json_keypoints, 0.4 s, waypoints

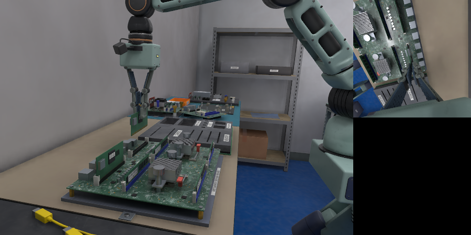R 610 112 113, 0 0 -100, 100 -2 0, 5. Base. Camera 354 792 252, 21 -96 -21, -97 -22 3
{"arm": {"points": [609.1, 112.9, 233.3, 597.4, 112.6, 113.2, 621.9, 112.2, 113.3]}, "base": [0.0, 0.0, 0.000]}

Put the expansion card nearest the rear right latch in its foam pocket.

{"arm": {"points": [620.9, -45.1, 239.7, 611.2, -45.5, 119.6, 631.2, -45.6, 119.7]}}
